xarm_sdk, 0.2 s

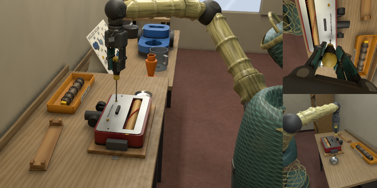R 675 -287 204, 0 1 -100, 93 -36 0, 31. Camera 432 1051 744, 9 -89 -44, -99 -11 2
arm.set_servo_cartesian([675.3, -287.2, 203.9, -179.8, -0.4, 69.0])
arm.set_gripper_position(235)

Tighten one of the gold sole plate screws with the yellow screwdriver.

arm.set_servo_cartesian([675.1, -285.7, 201.5, -179.4, -0.1, 46.5])
arm.set_gripper_position(163)
